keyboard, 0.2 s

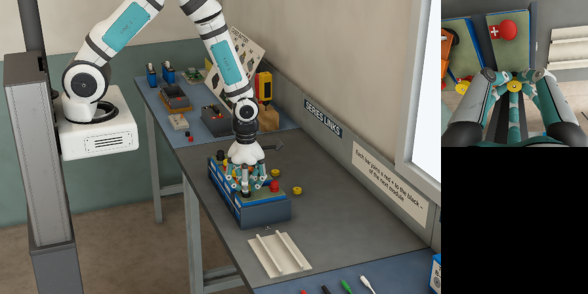R 49 888 1539, 0 100 0, -67 0 -74, 26, tips 0 -21 146, 20 -6 146, 12 17 146, -14 17 146, -20 -7 146. Base. Camera 1858, -1 44 90, 100 3 0

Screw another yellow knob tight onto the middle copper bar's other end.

> q23 z6 thumb 0 -2 0 index 1 0 0 middle 1 3 0 ring -1 1 0 little -2 0 0
